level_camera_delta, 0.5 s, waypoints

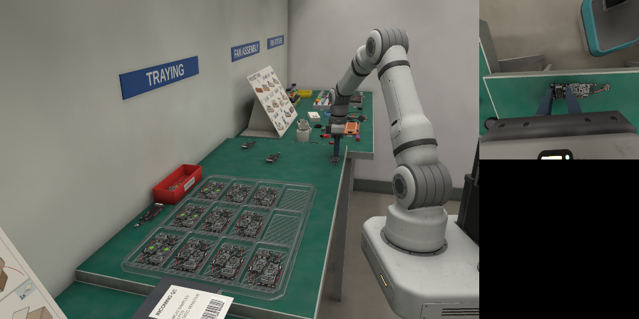R 371 515 1410, 0 100 -1, -27 -1 -96, 25. Base. Camera 1410, -1 35 94, 100 3 0

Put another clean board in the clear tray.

R500501500500500500484 B500500499
